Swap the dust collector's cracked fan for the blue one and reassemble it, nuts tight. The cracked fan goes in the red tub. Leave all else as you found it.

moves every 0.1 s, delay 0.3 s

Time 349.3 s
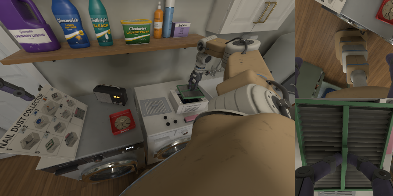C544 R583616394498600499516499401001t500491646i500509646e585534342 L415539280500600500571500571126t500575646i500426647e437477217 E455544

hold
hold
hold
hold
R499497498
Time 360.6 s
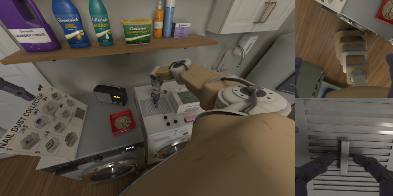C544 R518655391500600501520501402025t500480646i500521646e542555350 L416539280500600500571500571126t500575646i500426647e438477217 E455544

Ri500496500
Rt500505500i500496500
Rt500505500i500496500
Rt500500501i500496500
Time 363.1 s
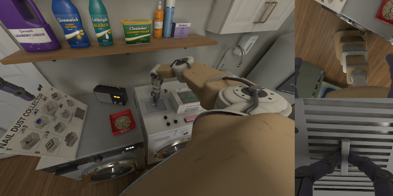C544 R518651390500600501520501402005t500490645i500512646e544553351 L416539280500600500571500571126t500575646i500426647e438477216 E455544

R508450483e522473499 Le500503505
R510450483499500500500e519469496
R514452482e522468494
R521456482e523473492
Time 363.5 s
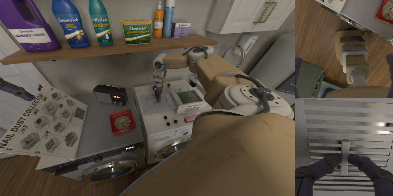C544 R520632384500600501520501402005t500490645i500512646e557542352 L416539280500600500571500571126t500575646i500426647e437477217 E455544

R532465485e530482489
R541476489e535494487
R547489497e532502487
R549497505e526504488
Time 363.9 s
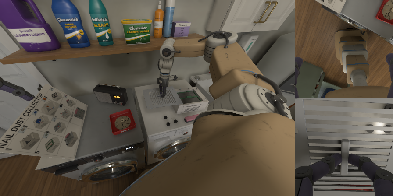C544 R528613378499600501520502402005t500490645i500512646e569530349 L416539280500600500571500571126t500575646i500426647e438477217 E455544

R549501510e521503489
R546502514e515505492
R546503518e509505495
R546504520
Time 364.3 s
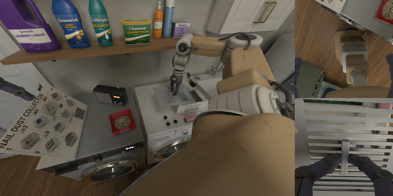C544 R548611378499600500520500402005t500490645i500512646e584530343 L416539280500600500571500571126t500575646i500426647e437477217 E455544

R545504522501501499500
R544506522e491505507
R542508522
R536510518
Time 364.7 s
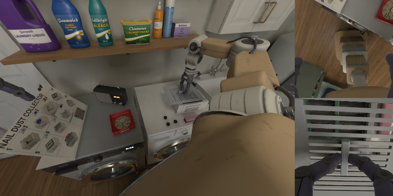C544 R567613387499600500520500402005t500490645i500512646e589532340 L415539280500600500571500571126t500575646i500426647e437477217 E455544

R522509512
R508509503
R501505499
hold
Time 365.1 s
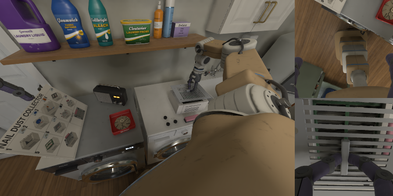C544 R583618395499600499519500402005t500490645i500512646e584534343 L415539280500600500571500571126t500575646i500426647e437477217 E455544

hold
hold
hold
hold
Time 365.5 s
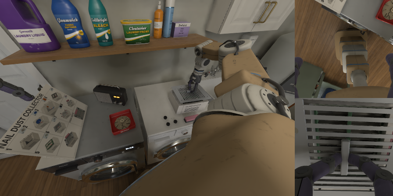C544 R584621396500600500519500402005t500490645i500512646e582535344 L415539280500600500571500571126t500575646i500426647e437477217 E455544

hold
R499498497
hold
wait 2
R499501498499500500500t500528483i500459471
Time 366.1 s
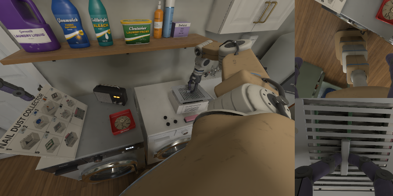C544 R584621396500600500519500402005t500490645i500512646e582535344 L415539280500600500571500571126t500575646i500426647e437477217 E455544

R499505498498500500500
R499504498
R500501497
R500501497e496507503
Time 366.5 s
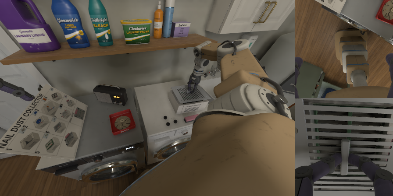C544 R584622397500600499519499402005t500490645i500512646e581535345 L415539280500600500571500571126t500575646i500426647e437477217 E455544

R500502497
R500503497
R499503497
R499503497
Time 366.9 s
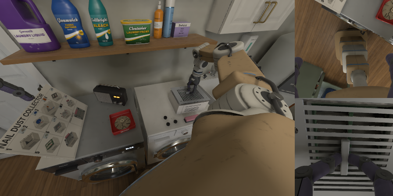C544 R584625397500600498519498402005t500490645i500512646e579537346 L415539280500600500571500571126t500575646i500426647e437477217 E455544

R500503497
R500504497
R500504497
hold
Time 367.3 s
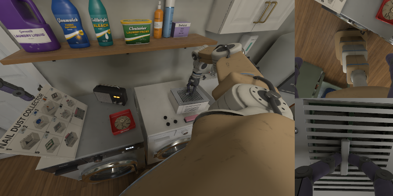C544 R584627397500600498519498402005t500490645i500512646e579539346 L415539280500600500571500571126t500575646i500426647e437477217 E455544

hold
R499498497t500522488i500467480
Rt500508497i500488495
Rt500499500i500501500
Rt500497500i500503500
Rt500495500i500504500
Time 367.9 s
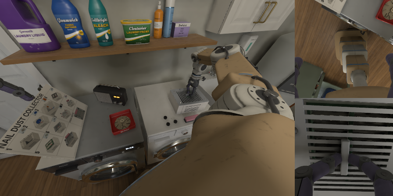C544 R584629397500600498519499402006t500490645i500512646e578540346 L415539280500600500571500571126t500575646i500426647e437477217 E455544

Rt500489500i500509500
Ri500509500
Ri500505500
Rt500498500
hold
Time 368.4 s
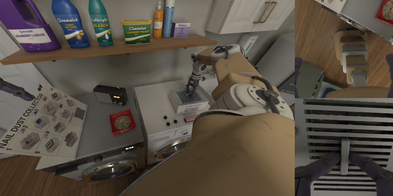C544 R584629397500600498519499402016t500484646i500517646e579540346 L415539280500600500571500571126t500575646i500426647e437477217 E455544

Ri500500501
hold
R500496497
R500489497
R500481496501500500500
R500477495
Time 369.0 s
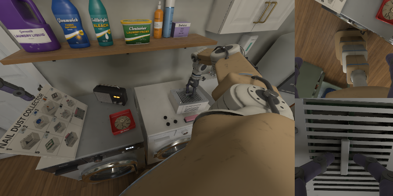C544 R584629397500600498519499402029t500477646i500522647e579540346 L416539280500600500571500571126t500575646i500426647e437477217 E455544

R500479495501500500500
R500487496
hold
hold
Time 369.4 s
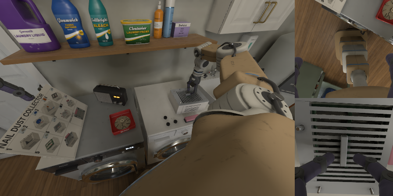C544 R584622396500600500519500402028t500477646i500522647e581537345 L416539280500600500571500571126t500575646i500426647e437477217 E455544

hold
hold
B498497500
B495491500
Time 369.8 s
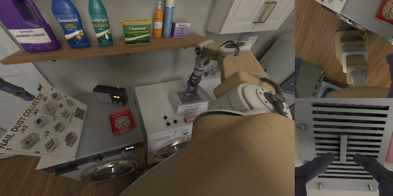C544 R584620396500600500519500402028t500477646i500522647e582536344 L415539280500600500571500571126t500575646i500426647e437477217 E455544

B492484500
B488478500
R501499499 B485473500
B482467500
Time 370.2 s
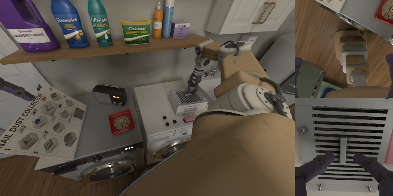C544 R585620396500600500519500402028t500477646i500522647e583536344 L416539280500600500571500571126t500575646i500426647e437477217 E455544

B480463499
B478461499
B477458500
B476456500
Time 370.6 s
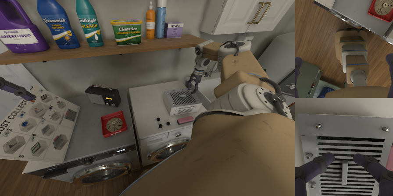C544 R584620396500600500519500402028t500477646i500522647e581536344 L416539280500600500571500571126t500575646i500426647e435477216 E455544

B476456499
B476455499
B477457500
B478460500
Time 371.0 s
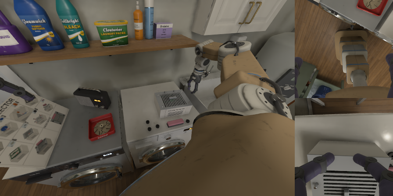C544 R584620396500600500519500402028t500477646i500522647e580536344 L416539280500600500571500571126t500575646i500426647e434477216 E455544

B480463500
B483468500
B485472500
B488479499
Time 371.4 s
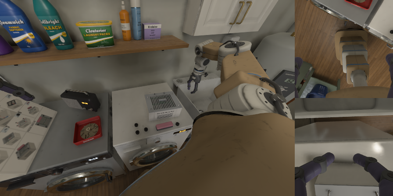C544 R584620396500600500519500402028t500477646i500522647e580536343 L415539280500600500571500571126t500575646i500426647e434477216 E455544

B491485499
B495491500
hold
hold
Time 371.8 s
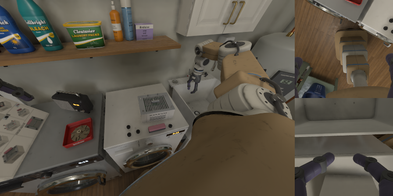C544 R583620396500600500519500402028t500477646i500522647e580536344 L415539280500600500571500571126t500575646i500426647e435477216 E455544

hold
hold
hold
hold
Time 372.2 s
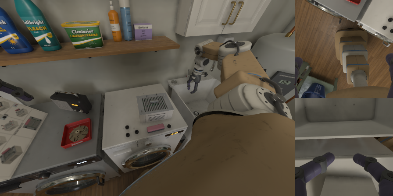C544 R584620396500600500519500402028t500477646i500522647e582536344 L415539280500600500571500571126t500575646i500426647e436477217 E455544

hold
hold
hold
hold
